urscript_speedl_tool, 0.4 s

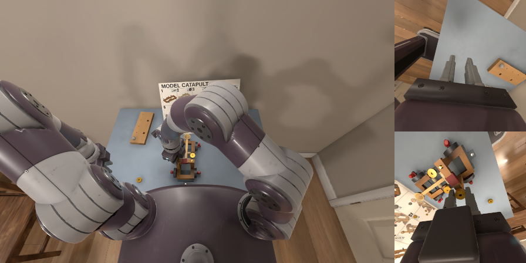R -92 661 278, 1 100 -1, -41 -1 -91, 25. L -372 637 230, 1 100 0, -22 0 97, 26. Base. Head 0 57. Camera 808, 0 84 54, 100 0 0

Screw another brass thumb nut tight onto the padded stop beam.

speedl(in_tool([0.000, 0.000, 0.003, 0.00, 0.00, 0.02]), a=5) # right
rq_move(160) # right
speedl(in_tool([0.000, 0.000, 0.000, 0.00, 0.00, 0.00]), a=5) # left
rq_move(184) # left
set_base([0.000, 0.000, 0.000])
set_head([0.00, 0.00])
